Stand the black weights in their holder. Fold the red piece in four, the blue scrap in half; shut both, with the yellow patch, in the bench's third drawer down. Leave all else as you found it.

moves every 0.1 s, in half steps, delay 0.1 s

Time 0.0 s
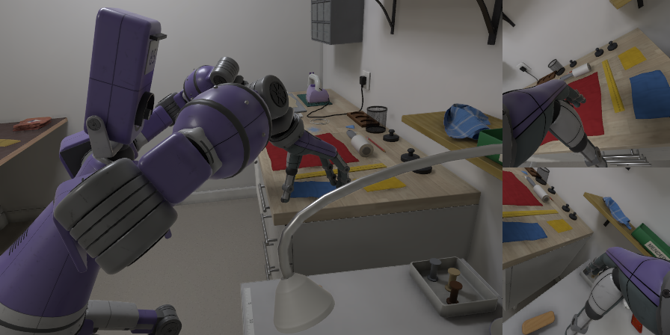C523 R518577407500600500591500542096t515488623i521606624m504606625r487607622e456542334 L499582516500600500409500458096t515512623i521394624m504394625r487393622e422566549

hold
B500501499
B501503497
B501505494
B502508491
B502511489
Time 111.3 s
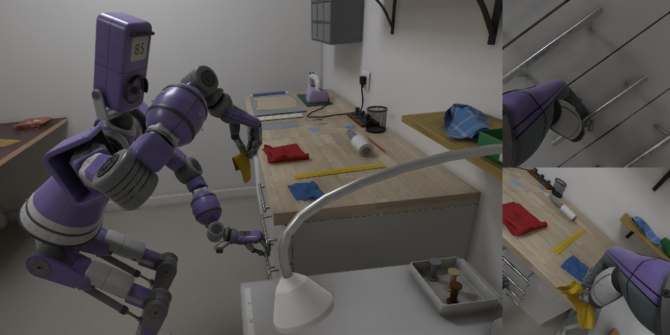C523 R486580472500600500597500525000t514540624i521550625m505548626r487547621e428565407 L493718539555583497417555504000t516457622i520445624m505448624r488447621e417643591

L445490494t505465478m500509495r500505498
L425488491500500500500
L414488490501500501500e469504529
L415488492500500503500e469504526
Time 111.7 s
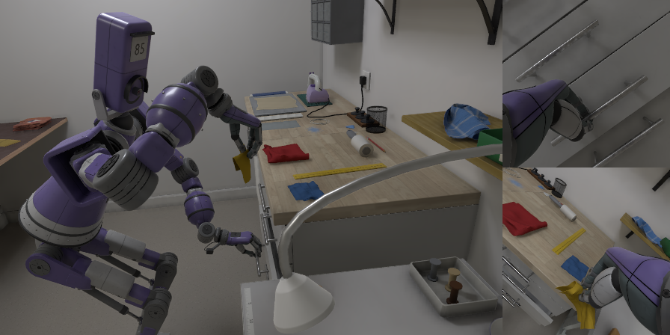C523 R486580472500600500597500525000t514540624i521550625m505548626r487547621e428565407 L481718538554584498416554504000t516456622i520445625m503449624r487447621e412644594

L415488492e467506523
L410488492500500503500e464506520
L410488492e464506517
L411488490500498503500e464508514
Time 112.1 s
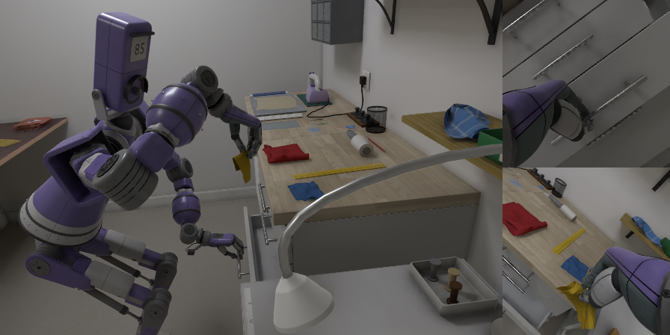C523 R486580472500600500597500525000t514540624i521550625m505548626r487547621e428565407 L463718537552585498415552504000t516456622i520445625m503449624r487447621e406645599

L413488492500498503500e463508513
L410488492500500503500e461508512
L410488492500500503500e462506509
L411488490500500503500e462508506
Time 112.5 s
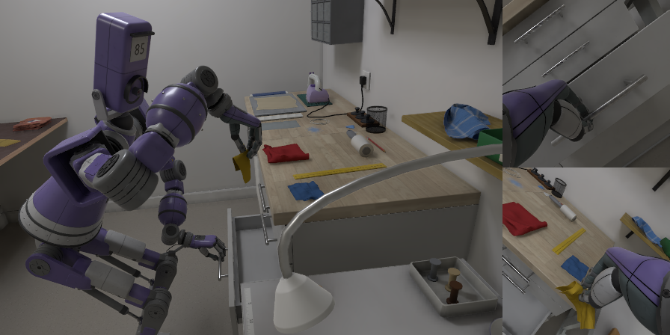C523 R486580472500600500597500525000t514540624i521550625m505548626r487547621e428565407 L445718536550587498413550504000t516456622i520445624m503449623r487447621e398647601

L413488492500500503500e463508505
L417488493500500503500e465506503
L432488492
L453488494499500501500
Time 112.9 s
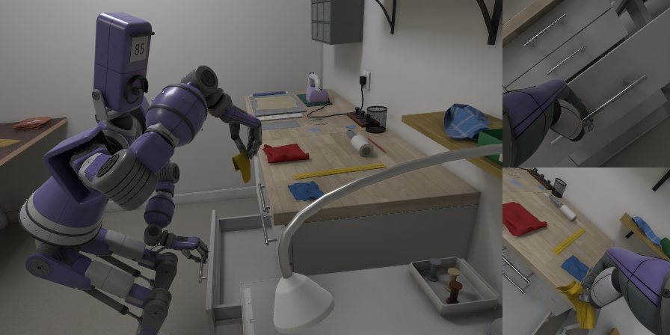C523 R486580472500600500597500525000t514540624i521550625m505548626r487547621e428565407 L427718535547588498412547504000t516456622i520445624m503449623r487447621e390649602

L475488496
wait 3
L497488497
Lt504472485i500518492m501506497
Lt501490496i500506498m500502499r500501499
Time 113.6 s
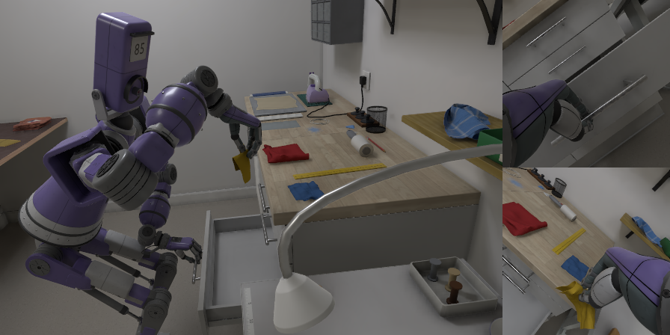C523 R486580472500600500597500525000t514540624i521550625m505548626r487547621e428565407 L423718535546589498412547504000t516456622i520445624m503449623r487447621e387650602

L496486498t500501500i501500500m500499500r500499500
Li503499500m500499500r500499500
Lt500500499i501499499m500499499r500498500
Lt500499499i501498500m500499499r500498500
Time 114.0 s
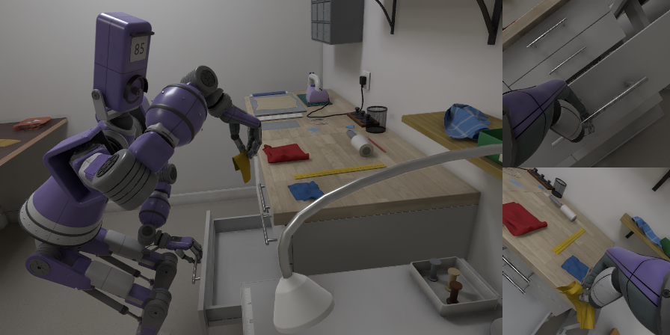C523 R486580472500600500597500525000t514540624i521550625m505548626r487547621e428565407 L423717535547588498412547504001t516461623i519443625m503447625r487445622e387649602

Lt500503499i501495500m500494499r500494500
Lt500511500i501487500m500487499r500487500
Lt500520501i501480500m500484499r501484499
Lt499519501i501485500m501483500r501489500
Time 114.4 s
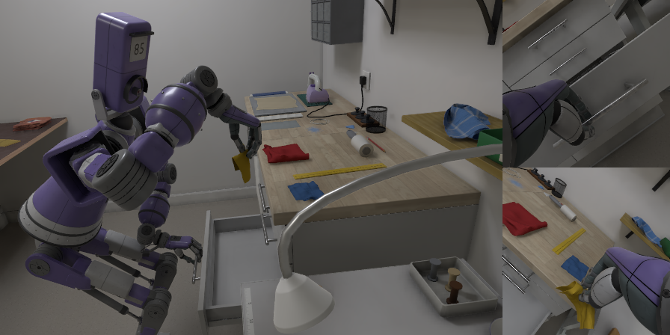C523 R486580472500600500597500525000t514540624i521550625m505548626r487547621e428565407 L423716534547588498412547504012t516465623i520437625m503439624r487439622e387649602

Lt499511501i500495500m501491501r500491500
Lt500503500
Lt500499500m501495502r500497500
Lm501495502
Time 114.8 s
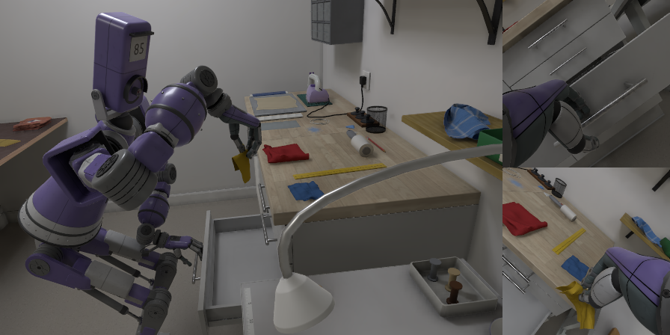C523 R486580472500600500597500525000t514540624i521550625m505548626r487547621e428565407 L422716534547588498412547504042t515483624i521424625m504427624r487425622e387649602

L501498499
Lm501495501
Lm500495501
L503498500m500495501
L501496499
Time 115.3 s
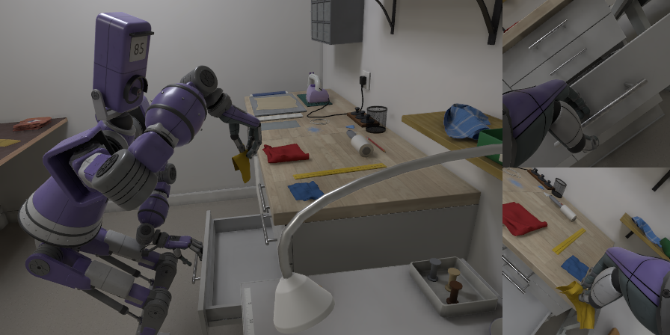C523 R486580472500600500597500525000t514540624i521550625m505548626r487547621e428565407 L422716534547588498412547504041t515482624i521425625m505426625r488424622e387649602

L497486500m500495501
L490476501
L486464502
R499502501 L486452502m499501499e499490517
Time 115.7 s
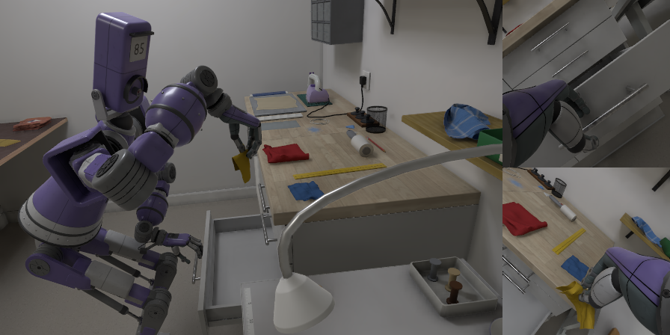C523 R486580472500600500597500525000t514540624i521550625m505548626r487547621e428565407 L420712534547588498412547504043t515482624i521425625m504421626r488424622e386649603

R494514503 L491430505m500503499e504484524
R488532508500498500500 L501412510m500503499e505478534
R481556515500496500500 L515404516501502501500e511470541
R472578520500496500500 L535408522503506506500e523460547
